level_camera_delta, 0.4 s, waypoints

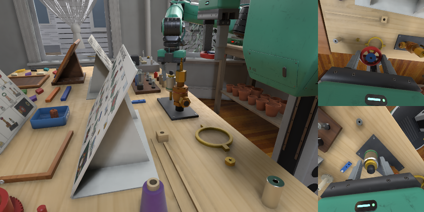R 52 235 847, 0 100 0, 94 0 -35, 51. L 130 73 496, 1 100 0, -20 0 98, 59. Base. Camera 344, 0 40 92, 100 0 0

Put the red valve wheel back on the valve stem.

R500501501499396499500 L500500500500500501490 B500500500
